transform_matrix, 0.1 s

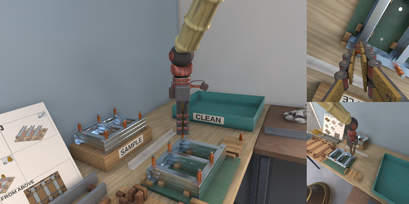R 416 -585 90, 1 0 -100, -15 99 0, 9. Base. Camera 341 145 431, 23 -93 -30, -97 -22 -7
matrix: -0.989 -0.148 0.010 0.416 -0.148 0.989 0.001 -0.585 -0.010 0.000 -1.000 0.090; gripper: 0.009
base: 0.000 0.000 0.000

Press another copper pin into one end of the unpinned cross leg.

matrix: -0.989 -0.149 0.004 0.414 -0.149 0.989 0.007 -0.582 -0.004 0.006 -1.000 0.075; gripper: 0.000
